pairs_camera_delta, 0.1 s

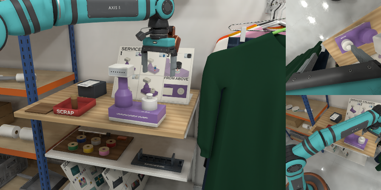R 57 -89 953, 1 95 31, -81 -17 56, 110. Camera 443, -1 -95 -30

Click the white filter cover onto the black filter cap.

done
